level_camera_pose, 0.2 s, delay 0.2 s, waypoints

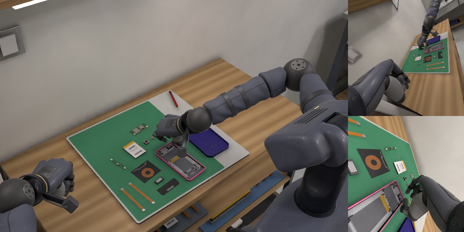R 9 964 966, 11 93 35, -93 -2 36, 5, tips 17 33 107, 18 62 108, 6 43 73, -10 39 65, -21 39 59. L -233 796 634, 8 96 28, -23 29 -93, 0, tips 21 -44 80, 17 -48 125, 6 -44 74, -10 -40 66, -22 -39 60. Base. Camera 1796, 2 66 75, 100 -2 0
R502741492511593535407498536005t500500500i500500500m500500500r500500500l500500500 L442699409508596528477529407000t500500500i500500500m500500500r500500500l500500500 B500500500

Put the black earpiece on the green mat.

R502741492509595530402502522005t500501500i500499500m500501501r500501500 Li500499500l500500501 B500500499
